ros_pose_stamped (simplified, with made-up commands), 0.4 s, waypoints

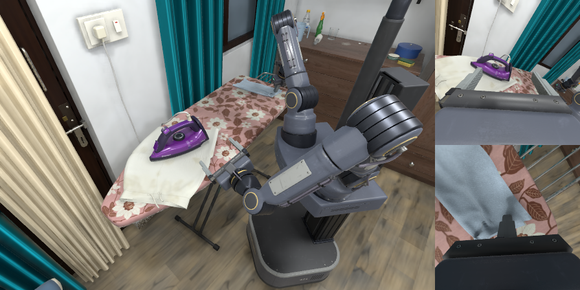R -8 -648 866, 8 -30 -95, -97 -26 0, 0. L 475 100 1089, 36 -93 -7, -84 -36 41, 110. Camera 552 637 1615, -10 -73 -67, -99 14 0
right_pose: {position: {x: -0.0081, y: -0.6476, z: 0.8660}, orientation: {x: 0.784, y: -0.600, z: 0.126, w: 0.096}}
right_gripper: {position: 0.0000}
left_pose: {position: {x: 0.4752, y: 0.1002, z: 1.0892}, orientation: {x: 0.678, y: -0.275, z: 0.469, w: 0.494}}
left_gripper: {position: 0.1100}

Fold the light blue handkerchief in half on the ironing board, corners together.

right_pose: {position: {x: -0.0012, y: -0.6393, z: 0.8695}, orientation: {x: 0.785, y: -0.600, z: 0.126, w: 0.094}}
right_gripper: {position: 0.0002}
left_pose: {position: {x: 0.4753, y: 0.1003, z: 1.0890}, orientation: {x: 0.678, y: -0.275, z: 0.469, w: 0.495}}
